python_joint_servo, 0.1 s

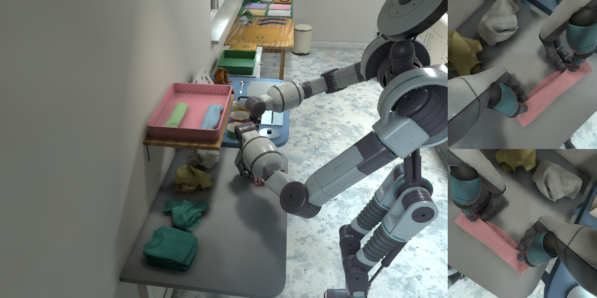R joints 40 55 -44 101 62 -81 29, 526 -331 788, -60 5 -80, 80 11 -59, 0, tips 23 51 153, 30 74 154, 5 65 155. L joints 54 7 -62 85 42 -94 48, 539 -168 784, -60 6 -80, -77 23 59, 3, tips 22 -51 153, 30 -76 154, 5 -73 154. Torso joints 535. Base. Camera 456 1285 1892, 13 -82 -56, -99 -15 -1
right.servo_j([0.704, 0.960, -0.769, 1.759, 1.076, -1.414, 0.511])
right.gripper.move(0.000)
right.move_thumb(0.023, 0.051, 0.153)
right.move_index(0.030, 0.074, 0.154)
right.move_middle(0.005, 0.065, 0.155)
left.servo_j([0.950, 0.126, -1.088, 1.480, 0.729, -1.642, 0.844])
left.gripper.move(0.003)
left.move_thumb(0.022, -0.051, 0.153)
left.move_index(0.030, -0.076, 0.154)
left.move_middle(0.005, -0.073, 0.154)
torso.move(0.535)
base.move(0.000, 0.000, 0.000)

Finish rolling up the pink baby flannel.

right.servo_j([0.686, 0.986, -0.773, 1.799, 1.013, -1.325, 0.538])
right.move_thumb(0.022, 0.060, 0.150)
right.move_index(0.030, 0.072, 0.153)
right.move_middle(0.006, 0.060, 0.153)
left.servo_j([0.945, 0.145, -1.110, 1.527, 0.653, -1.592, 0.865])
left.gripper.move(0.000)
left.move_thumb(0.022, -0.060, 0.150)
left.move_index(0.030, -0.071, 0.153)
left.move_middle(0.006, -0.071, 0.153)
